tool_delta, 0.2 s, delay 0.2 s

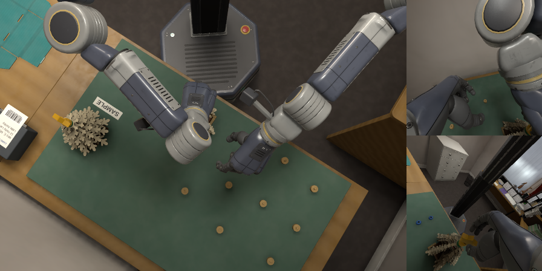R -28 900 187, 1 100 0, 13 0 99, 28, tips 15 25 124, 24 69 125, 6 69 125, -10 40 66, -22 39 59. L 50 847 65, -41 90 13, 40 4 92, 30, tips 15 -16 125, 15 -78 126, 6 -44 74, -10 -40 66, -21 -39 60. Base. Camera 1173, 0 99 12, 100 0 0

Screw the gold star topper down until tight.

R500500511501500530484t500508500i500491500m500490500r500500500l500500500 L500500500500500500499t500500500i500500500m500500500r500500500l501500500 B500500500
